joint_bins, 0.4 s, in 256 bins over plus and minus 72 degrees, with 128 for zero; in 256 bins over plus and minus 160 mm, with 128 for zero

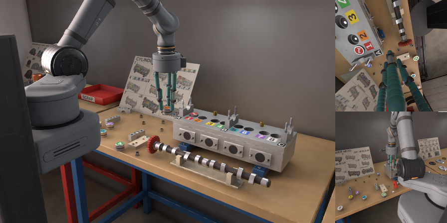R joints -39 54 30 105 -14 52 39, 536 -1 995, 1 -1 -100, -92 -38 -1, 34. Torso joints 821. Base. Camera -318 -641 1359, 75 56 -34, 60 -80 0

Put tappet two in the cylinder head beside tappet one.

149 110 137 97 120 155 108 45 128 128 128 128
